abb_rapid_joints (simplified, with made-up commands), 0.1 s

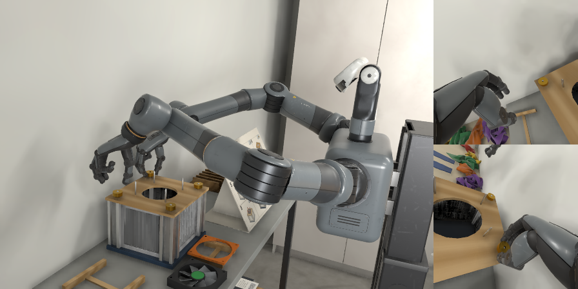R joints 107 38 -98 75 112 -41 7, 693 37 196, 0 0 -100, 67 74 0, 20, tips 17 27 123, 25 65 125, 6 62 125, -14 43 56. L joints 88 87 -74 106 79 -68 50, 640 321 283, 0 0 -100, -99 -13 0, 44, tips 17 -17 123, 26 -77 124, 6 -77 125, -13 -40 67. Torso joints 628. Base. Camera 61 1182 697, 32 -90 -29, -94 -35 6
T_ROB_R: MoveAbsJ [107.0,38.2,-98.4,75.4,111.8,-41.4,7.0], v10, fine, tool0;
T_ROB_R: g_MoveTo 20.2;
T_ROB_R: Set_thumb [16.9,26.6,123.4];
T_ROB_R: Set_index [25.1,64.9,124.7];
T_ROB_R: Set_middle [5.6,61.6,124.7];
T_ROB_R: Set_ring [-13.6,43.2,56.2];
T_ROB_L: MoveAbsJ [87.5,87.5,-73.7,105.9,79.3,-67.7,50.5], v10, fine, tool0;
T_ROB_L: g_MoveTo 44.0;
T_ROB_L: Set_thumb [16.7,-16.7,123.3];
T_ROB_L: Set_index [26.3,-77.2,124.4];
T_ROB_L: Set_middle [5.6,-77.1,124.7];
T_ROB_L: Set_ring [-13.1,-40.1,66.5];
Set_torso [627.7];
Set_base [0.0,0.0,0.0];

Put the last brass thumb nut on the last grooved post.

T_ROB_R: MoveAbsJ [118.3,35.6,-114.7,83.2,101.5,-35.1,44.6], v800, fine, tool0;
T_ROB_R: g_MoveTo 5.1;
T_ROB_R: Set_thumb [20.0,39.5,120.3];
T_ROB_R: Set_index [24.1,56.5,122.4];
T_ROB_R: Set_middle [5.6,55.2,122.3];
T_ROB_R: Set_ring [-13.4,42.6,56.5];
T_ROB_L: MoveAbsJ [87.5,87.7,-73.6,106.1,79.4,-67.6,50.5], v10, fine, tool0;
T_ROB_L: Set_thumb [16.8,-16.9,123.3];
T_ROB_L: Set_index [25.8,-77.3,124.4];
T_ROB_L: Set_middle [5.6,-76.6,124.7];
T_ROB_L: Set_ring [-13.3,-40.2,66.1];
